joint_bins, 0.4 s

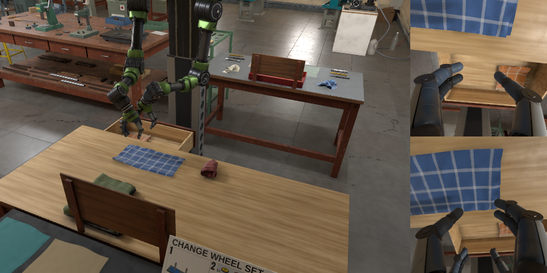R joints -17 25 67 38 -81 103, 593 2 918, 0 -1 -100, 1 -100 1, 55, tips 0 -37 146, 12 36 147, -12 36 147. L joints -20 4 95 36 -84 112, 465 11 919, 0 1 -100, 0 -100 -1, 56, tips 0 37 145, 12 -36 146, -12 -36 146. Torso joints 758. Base. Camera 1818 877 1832, -79 -30 -53, -37 93 3

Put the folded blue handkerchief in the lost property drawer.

128 126 131 128 127 128 112 128 128 128 128 128 128 128 128 128 127 127 129 127 128 129 113 128 128 128 128 128 128 128 128 128 128 175 192 129
